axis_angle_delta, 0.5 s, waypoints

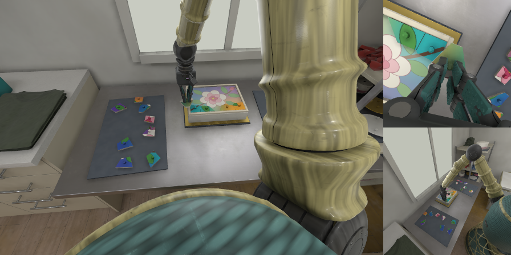R 657 -342 924, 0 0 -100, 35 94 0, 11. Base. Head -32 50. Camera 116 -41 1429, 55 -34 -77, -52 -85 0

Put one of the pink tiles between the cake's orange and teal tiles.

position: -5.2 -12.0 -0.5; rotation: -0.26 0.25 -0.93 1.5; gripper: 0.9
base: 0.0 0.0 0.1
